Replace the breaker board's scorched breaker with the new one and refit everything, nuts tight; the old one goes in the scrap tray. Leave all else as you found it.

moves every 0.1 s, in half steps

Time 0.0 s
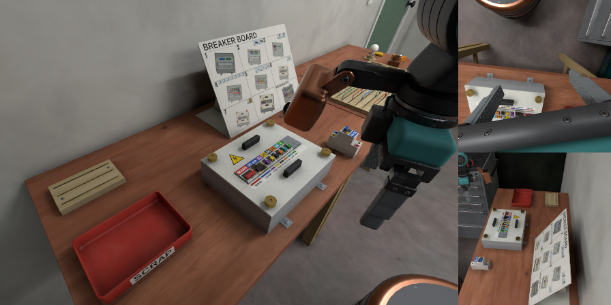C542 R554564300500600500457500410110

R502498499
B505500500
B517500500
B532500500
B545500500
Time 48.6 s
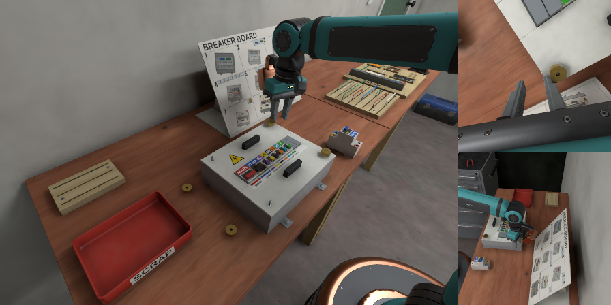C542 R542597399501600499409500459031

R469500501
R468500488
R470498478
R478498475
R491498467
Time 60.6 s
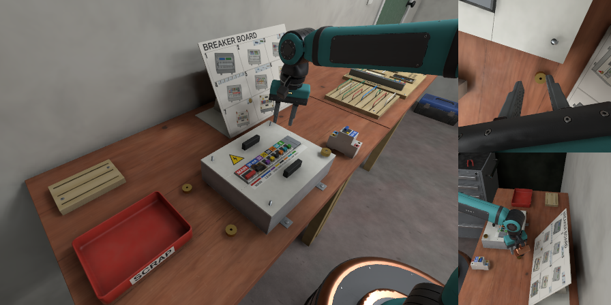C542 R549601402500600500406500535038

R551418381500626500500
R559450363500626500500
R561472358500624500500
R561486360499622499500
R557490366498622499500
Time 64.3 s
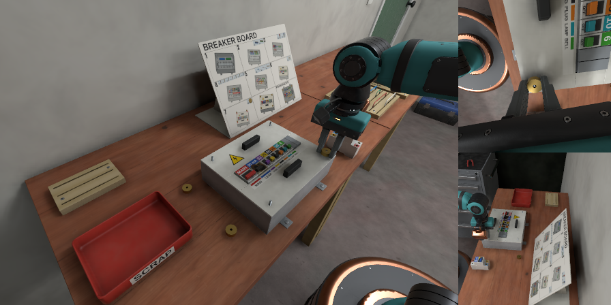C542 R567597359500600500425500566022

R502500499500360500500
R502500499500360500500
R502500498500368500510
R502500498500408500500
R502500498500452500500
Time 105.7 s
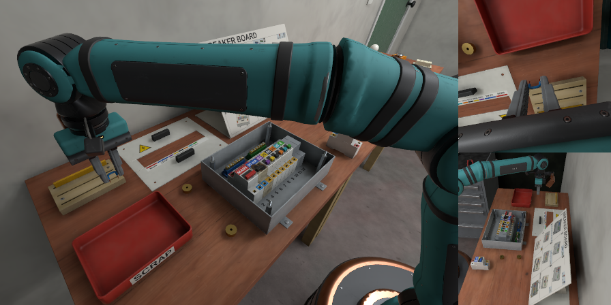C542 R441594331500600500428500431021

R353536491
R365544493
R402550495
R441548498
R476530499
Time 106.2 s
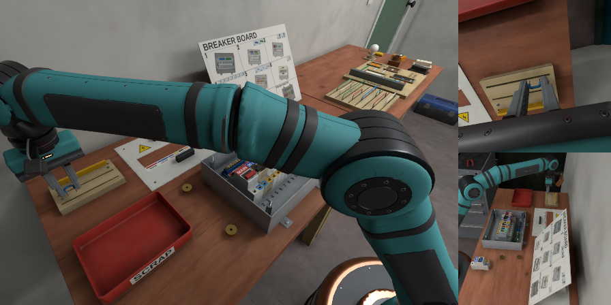C542 R414605330500600500428500431021

R492512500
hold
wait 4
R504496501
hold
hold
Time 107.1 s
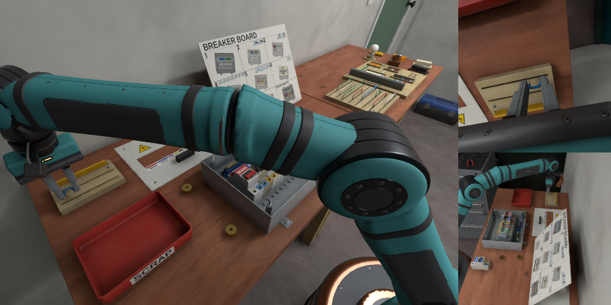C542 R414606330500600500428500431021

R504504504
R506510503
R506514503
R504512501
R501512501
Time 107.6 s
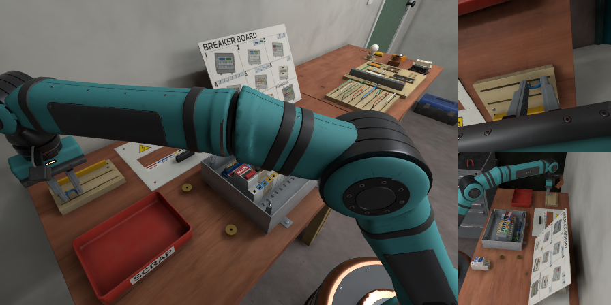C542 R414608330500600500428500431021

R501510501
R503508500
R503506500
hold
hold
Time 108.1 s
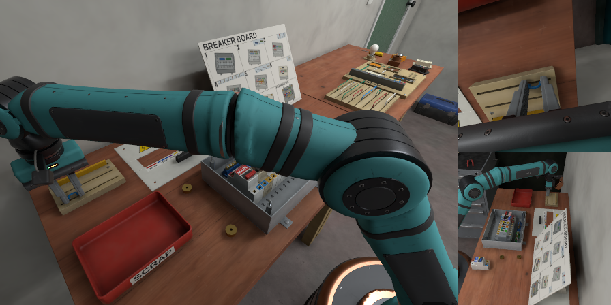C542 R414610330500600500428500431021

hold
hold
R503498500500500500513
hold
hold
hold
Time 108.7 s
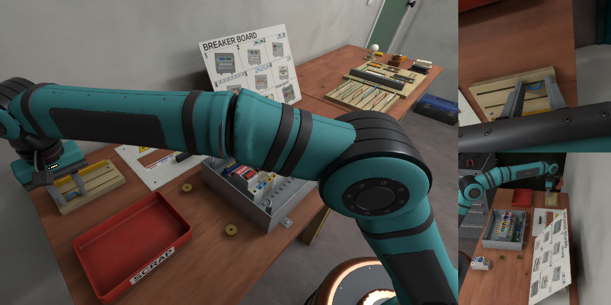C542 R414611330500600500428500431034

R503482503
R504458501
R523430505
R557406510
R598406519500500500536
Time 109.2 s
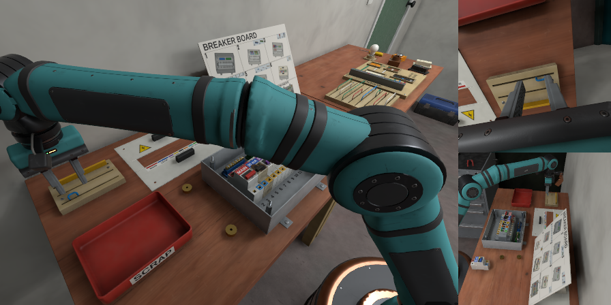C542 R419599331500600500428500431034

R631424526
R650452531
R660476532
R663488532
R665494531
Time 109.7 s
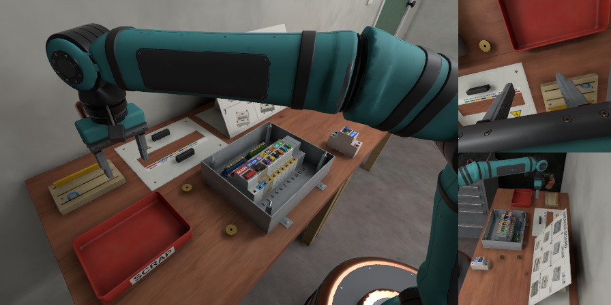C542 R452591338500600500428500431070

R665496531
R665496531
R666498532
R663498532
R662500531
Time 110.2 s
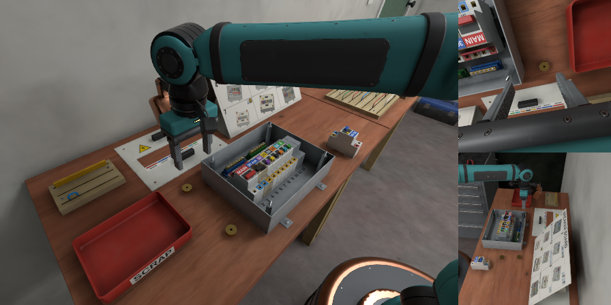C542 R487591344500600500428499431070

R658502530
R636506526
R604510519
R565510513
R533506506
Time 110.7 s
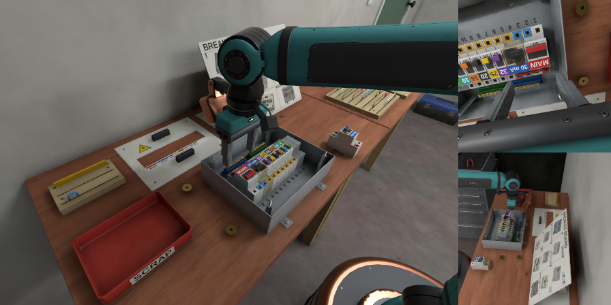C542 R511593349500600500428500431070

hold
hold
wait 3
R500498497
hold
hold
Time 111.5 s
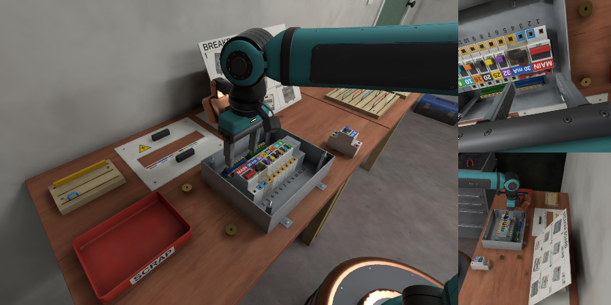C542 R511593349500600500428500431070

hold
R504500496
R506504494
R506512494
R503518497
R501526499
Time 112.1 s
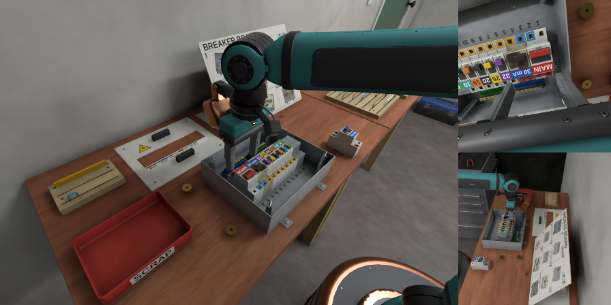C542 R512595348500600500428500431070

R501528499
R501528499
R501526499
R501520499
R503512500
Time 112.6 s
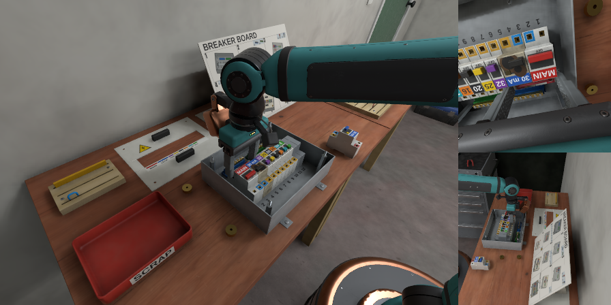C542 R512602348500600500428500431070

hold
hold
hold
R501498499500500500497
R501498499500500500496
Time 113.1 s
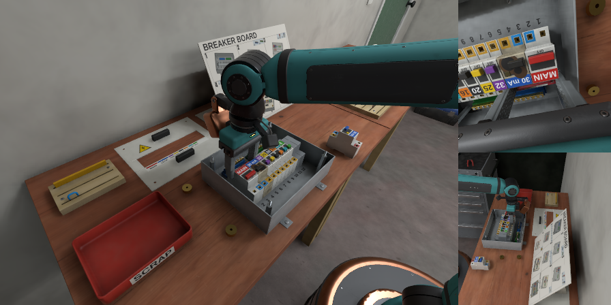C542 R512602348500600500428500431067

R501498499500500500497
hold
R500498500501500501497
hold
R501498499500500500497
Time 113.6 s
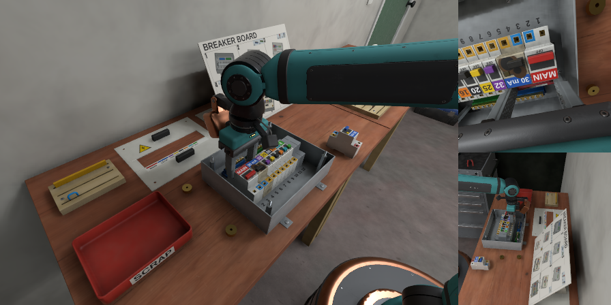C542 R512602348500600500428500431058

hold
R501498499500500500497
hold
R500498500
R499498501
R496498504
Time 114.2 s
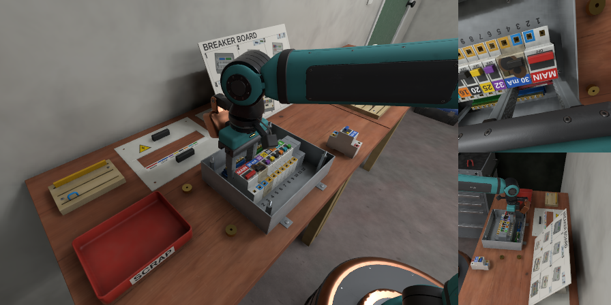C542 R512602349500600500428500431058

R493498507
hold
hold
hold
hold
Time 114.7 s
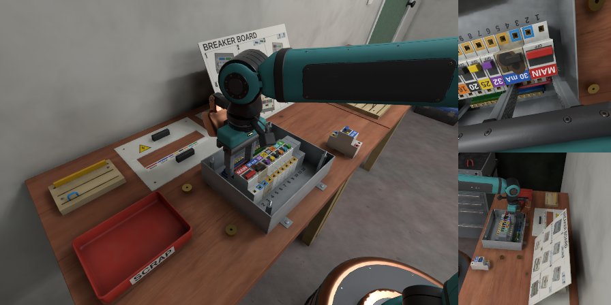C542 R511602349500600500428500431058

R500498500500500500494
R500494500
R500490500
R501482501
R501472501
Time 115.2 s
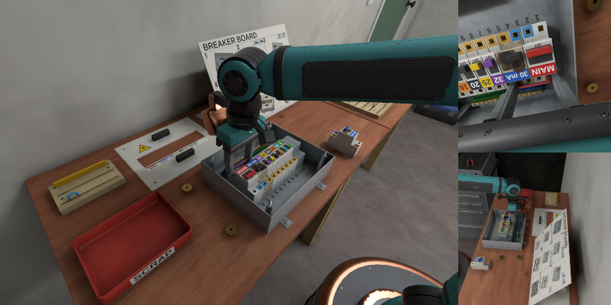C542 R511601350501600500428500431057

R503464500
R501458499
R501458499
R501470499
hold
